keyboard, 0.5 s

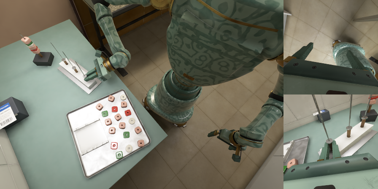R -255 601 358, -87 34 -35, -38 0 93, 11. L 458 739 63, 0 100 0, -84 0 54, 110. Base. Camera 1413, 4 91 41, 100 -5 0

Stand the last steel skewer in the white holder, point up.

R> r3 z15
